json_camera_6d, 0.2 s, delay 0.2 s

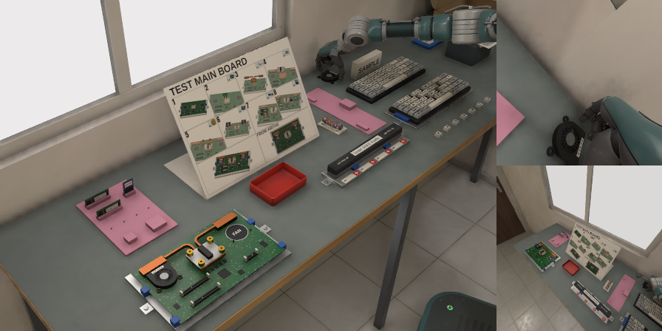R 277 -315 1959, 14 67 73, -73 -43 53, 49, tips 15 3 124, 15 90 125, 6 44 74, -10 40 65, -22 39 59. Base. Camera 1802, 0 -78 -63
{"arm": {"position": [0.277, -0.315, 1.959], "rotation": [-0.669, 0.606, -0.430, -0.730, -0.429, 0.532], "gripper": 0.049, "thumb": [0.015, 0.003, 0.124], "index": [0.015, 0.090, 0.125], "middle": [0.006, 0.044, 0.074], "ring": [-0.010, 0.040, 0.065], "little": [-0.022, 0.039, 0.059]}, "base": [0.000, 0.000, 0.000]}

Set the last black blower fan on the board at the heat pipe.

{"arm": {"position": [0.278, -0.308, 1.964], "rotation": [-0.670, 0.606, -0.429, -0.730, -0.431, 0.531], "gripper": 0.049, "thumb": [0.015, 0.004, 0.124], "index": [0.015, 0.090, 0.125], "middle": [0.006, 0.044, 0.073], "ring": [-0.010, 0.040, 0.065], "little": [-0.021, 0.039, 0.059]}, "base": [0.000, 0.000, 0.000]}
